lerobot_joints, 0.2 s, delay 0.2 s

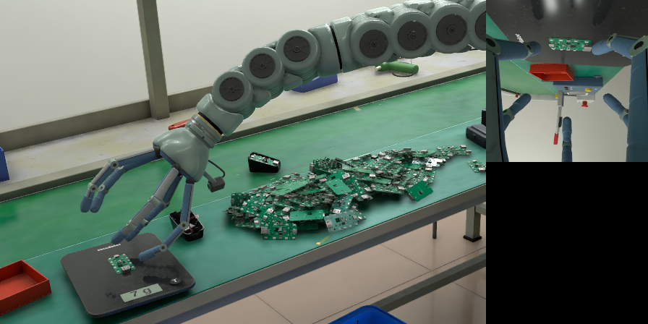R joints -38 29 -9 3 34 11 -83, 473 749 84, 16 77 -62, -53 59 60, 114, tips 0 -64 192, 60 -19 192, 37 51 192, -37 50 191, -59 -19 192. Torso joints 47. Camera -466 1131 549, 77 -53 -35, -58 -81 -8
{"j1.pos": -38.4, "j2.pos": 29.4, "j3.pos": -8.7, "j4.pos": 3.1, "j5.pos": 33.6, "j6.pos": 11.4, "j7.pos": -82.7, "grip.pos": 62, "thumb_x.pos": 0.0, "thumb_y.pos": -64.1, "thumb_z.pos": 191.7, "index_x.pos": 59.6, "index_y.pos": -19.4, "index_z.pos": 191.7, "middle_x.pos": 36.8, "middle_y.pos": 50.6, "middle_z.pos": 191.8, "ring_x.pos": -36.7, "ring_y.pos": 50.5, "ring_z.pos": 191.4, "little_x.pos": -59.1, "little_y.pos": -19.2, "little_z.pos": 191.5, "t1.pos": 47.3}

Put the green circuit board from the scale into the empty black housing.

{"j1.pos": -39.2, "j2.pos": 30.2, "j3.pos": -8.6, "j4.pos": 2.5, "j5.pos": 34.0, "j6.pos": 10.8, "j7.pos": -81.5, "grip.pos": 63, "thumb_x.pos": 0.0, "thumb_y.pos": -63.3, "thumb_z.pos": 191.7, "index_x.pos": 61.0, "index_y.pos": -20.2, "index_z.pos": 191.1, "middle_x.pos": 37.5, "middle_y.pos": 51.2, "middle_z.pos": 191.2, "ring_x.pos": -37.9, "ring_y.pos": 51.2, "ring_z.pos": 191.3, "little_x.pos": -61.0, "little_y.pos": -20.2, "little_z.pos": 191.5, "t1.pos": 47.4}
